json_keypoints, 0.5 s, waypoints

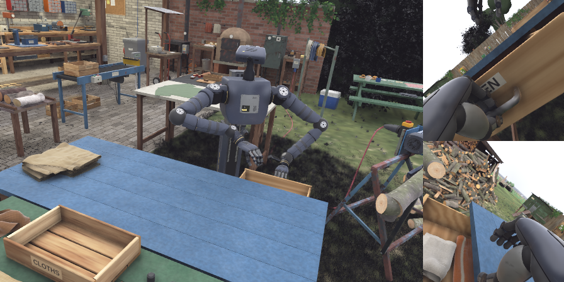R 461 -71 888, 37 22 -90, 77 48 43, 56, tips 15 11 125, 21 82 126, 4 83 125, -12 83 122, -27 85 109. L 388 121 703, 46 -36 -81, -63 51 -58, 0, tips 16 -38 123, 21 -48 123, 5 -46 122, -12 -49 120, -28 -53 110. Base. Camera 1848 -765 1621, -88 28 -38, 26 96 9
{"right": {"points": [417.0, -96.6, 996.7, 431.7, -88.9, 871.8, 490.5, -52.7, 904.3], "thumb": [15.3, 11.2, 124.6], "index": [20.8, 82.3, 125.6], "middle": [3.8, 82.7, 125.0], "ring": [-12.1, 83.0, 121.9], "little": [-27.2, 84.9, 109.4]}, "left": {"points": [333.4, 164.5, 800.5, 381.7, 126.3, 697.0, 394.4, 116.0, 708.6], "thumb": [15.5, -37.7, 123.4], "index": [20.7, -47.6, 122.8], "middle": [5.4, -45.6, 122.4], "ring": [-12.1, -49.5, 120.3], "little": [-27.6, -53.0, 109.9]}, "base": [0.0, 0.0, 0.000]}

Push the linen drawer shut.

{"right": {"points": [417.2, -97.3, 996.7, 432.0, -89.4, 871.9, 490.5, -53.3, 904.3], "thumb": [15.6, 10.7, 124.5], "index": [20.6, 82.2, 125.6], "middle": [3.8, 82.5, 124.9], "ring": [-12.1, 83.1, 121.9], "little": [-27.1, 84.9, 109.5]}, "left": {"points": [373.4, 132.9, 804.8, 422.1, 94.1, 701.8, 434.8, 84.0, 713.5], "thumb": [21.3, -76.5, 101.5], "index": [19.8, -32.7, 114.1], "middle": [5.1, -39.9, 118.9], "ring": [-11.7, -46.9, 119.0], "little": [-26.7, -49.2, 108.7]}}
